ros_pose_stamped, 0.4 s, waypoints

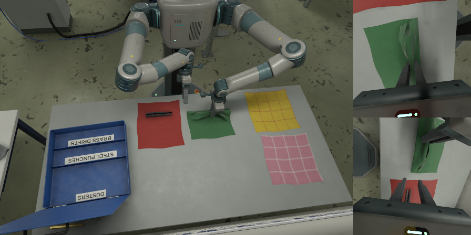R 430 -40 981, 42 0 -91, 91 -1 42, 41. L 502 118 919, -1 0 -100, -100 0 1, 15. Base. Camera 1075 -207 2045, -45 9 -89, 12 99 4
right_pose: {position: {x: 0.4299, y: -0.0396, z: 0.9806}, orientation: {x: 0.695, y: 0.686, z: 0.153, w: 0.150}}
right_gripper: {position: 0.0411}
left_pose: {position: {x: 0.5016, y: 0.1182, z: 0.9189}, orientation: {x: 0.707, y: -0.708, z: -0.005, w: 0.002}}
left_gripper: {position: 0.0154}
base: {forward: 0.0000, left: 0.0000, turn_left: 0.000}

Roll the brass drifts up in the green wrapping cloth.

right_pose: {position: {x: 0.4335, y: -0.0593, z: 0.9810}, orientation: {x: 0.695, y: 0.686, z: 0.153, w: 0.151}}
left_pose: {position: {x: 0.5049, y: 0.0980, z: 0.9198}, orientation: {x: 0.707, y: -0.708, z: -0.003, w: 0.003}}
left_gripper: {position: 0.0090}
base: {forward: -0.0035, left: 0.0201, turn_left: -0.001}
